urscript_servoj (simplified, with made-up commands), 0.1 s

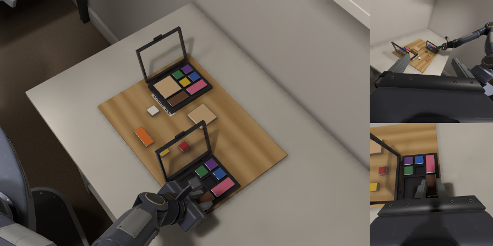R joints 51 46 34 116 22 -21 104, 529 -301 37, 69 11 -72, 15 -99 0, 25. L joints 31 0 -12 119 57 82 65, 364 252 321, 47 -84 -26, -80 -53 27, 110. Torso joints 518. Base. Camera 259 -639 1110, 27 44 -86, 87 -49 3
right: servoj([0.8987, 0.7966, 0.6015, 2.0249, 0.3863, -0.3684, 1.8162])
right: rq_move(197)
left: servoj([0.5477, 0.0010, -0.2101, 2.0846, 1.0033, 1.4337, 1.1349])
left: rq_move(0)
set_torso([0.518])
set_base([0.000, 0.000, 0.0000])

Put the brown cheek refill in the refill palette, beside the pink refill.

right: servoj([0.8978, 0.7969, 0.6010, 2.0262, 0.3873, -0.3697, 1.8162])
right: rq_move(104)
set_base([0.000, 0.000, 0.0004])
